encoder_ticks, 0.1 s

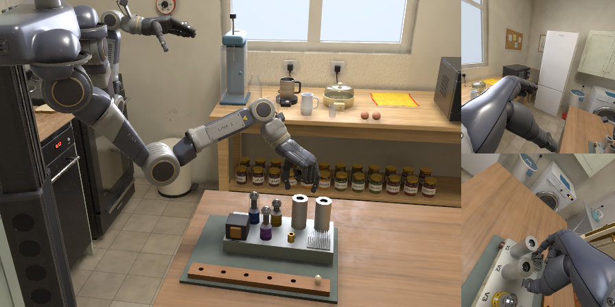R joints -14 43 2 63 -31 -79 39, 647 -173 185, -2 -11 -99, 86 -50 4, 36, tips 15 11 125, 15 82 125, 7 43 74, -10 40 66, -21 39 59. L joints 82 39 -14 133 84 -92 42, 365 308 512, 58 -60 -55, -81 -44 -38, 96, tips 15 12 123, 21 -106 124, 4 -106 125, -13 -107 122, -28 -104 102. Torso joints 750. Base. Camera 281 -1220 797, 15 89 -42, 99 -17 -2
1893,2540,2074,2761,1696,1149,2488,36,15,11,125,15,82,125,7,43,74,-10,40,66,-21,39,59,2982,2490,1891,3565,3002,997,2525,96,15,12,123,21,-106,124,4,-106,125,-13,-107,122,-28,-104,102,750,0,0,2048

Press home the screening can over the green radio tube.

1889,2541,2096,2753,1698,1146,2558,37,15,11,125,15,82,125,7,43,74,-10,40,66,-21,39,60,2982,2490,1891,3565,3002,997,2525,96,15,12,123,21,-106,124,4,-106,125,-13,-107,122,-28,-104,102,750,0,0,2048
